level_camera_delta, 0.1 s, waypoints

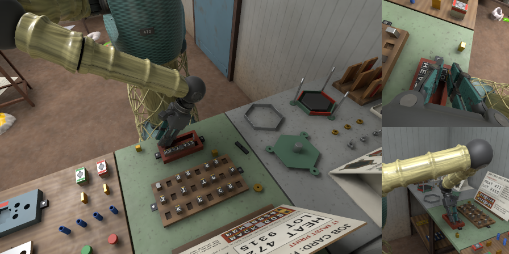R -141 618 471, -52 83 -22, -38 1 92, 19. Base. Camera 1529, -5 76 65, 100 6 0

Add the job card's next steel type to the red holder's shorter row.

R500501500500500500514 B500500500
